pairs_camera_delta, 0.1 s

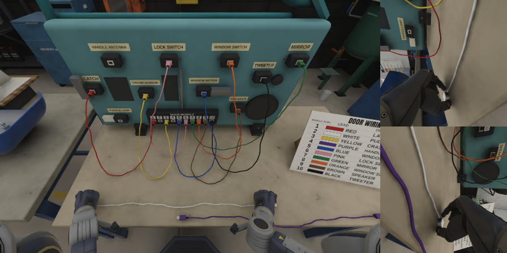R 331 327 641, 71 45 55, -4 -75 67, 14, tips 15 26 125, 15 67 126, 6 44 74, -10 40 66, -21 40 60. L -441 328 642, -70 47 53, -1 74 -67, 14, tips 15 -26 125, 15 -67 125, 7 -44 75, -10 -40 66, -21 -39 59. Base. Head 0 48. Camera 710, 0 -67 -74

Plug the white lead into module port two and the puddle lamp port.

R: position x=+0 y=+0 z=+0 grip=-9 thumb thumb_x=+0 thumb_y=+7 thumb_z=+0 index index_x=+1 index_y=-7 index_z=+0 middle middle_x=+0 middle_y=+0 middle_z=-1 ring ring_x=+0 ring_y=+0 ring_z=+0 little little_x=+0 little_y=+0 little_z=+0 | L: position x=+0 y=+0 z=+0 grip=-7 thumb thumb_x=+0 thumb_y=-5 thumb_z=+0 index index_x=+0 index_y=+4 index_z=+0 middle middle_x=+0 middle_y=+0 middle_z=+0 ring ring_x=+0 ring_y=+0 ring_z=-1 little little_x=+0 little_y=+0 little_z=+0 | base forward=+0 left=+0 turn_left=+0.0 | head pan=+0.2 tilt=-0.1
